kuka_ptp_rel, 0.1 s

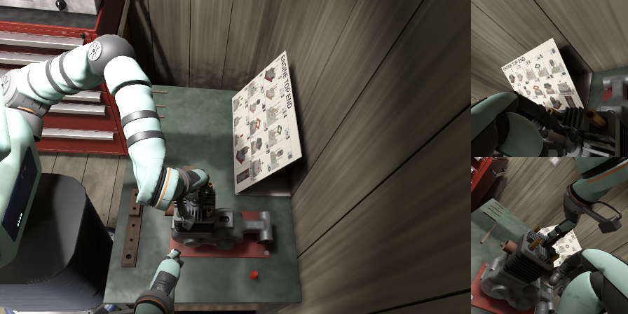R joints 70 80 -28 112 138 -78 5, 475 -185 1081, 7 20 -98, 36 91 21, 14, tips 14 20 91, 14 58 92, 6 36 62. L joints 139 29 -102 83 143 -120 164, 518 1 1067, -1 0 -100, -63 -78 1, 7, tips 12 -28 105, 21 -49 106, 6 -47 105. Torso joints 179. Base. Camera 512 -331 1797, 12 51 -85, 99 -2 13

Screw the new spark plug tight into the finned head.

R: PTP_REL {A1 0.23, A2 -0.16, A3 -0.17, A4 0.04, A5 -0.19, A6 -0.03, A7 0.25}
R: GRIP(14.0)
L: PTP_REL {A1 0.90, A2 0.63, A3 -0.90, A4 1.47, A5 -1.64, A6 2.90, A7 -2.99}
L: GRIP(0.0)
L: SET_thumb({thumb_x -0.1, thumb_y -2.3, thumb_z -0.3})
